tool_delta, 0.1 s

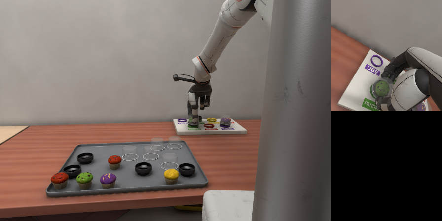R 136 276 1054, 1 100 3, 3 -3 100, 48, tips 21 31 177, 34 101 178, 9 99 178, -14 57 94, -30 55 84. Base. Camera 1143, 0 22 97, 100 0 0

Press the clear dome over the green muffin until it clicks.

R500500500500500500497t500504499i500497500m500499500r500500498l500501499 B500500500
